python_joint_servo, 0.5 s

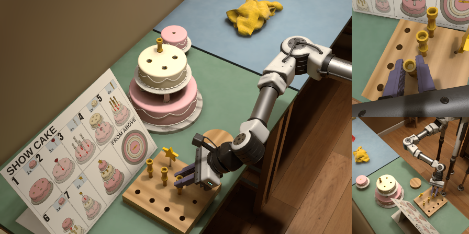R joints -12 84 -95 112 -145 74 79, 508 560 104, 45 60 -66, 80 -60 0, 18. Torso joints 609. Base. Camera -121 974 1199, 56 -36 -75, -55 -84 -1
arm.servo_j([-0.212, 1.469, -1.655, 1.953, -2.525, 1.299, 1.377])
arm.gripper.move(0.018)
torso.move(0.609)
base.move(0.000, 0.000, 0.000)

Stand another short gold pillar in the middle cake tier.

arm.servo_j([-0.198, 1.538, -1.582, 1.966, -2.425, 1.321, 1.340])
arm.gripper.move(0.013)
torso.move(0.611)
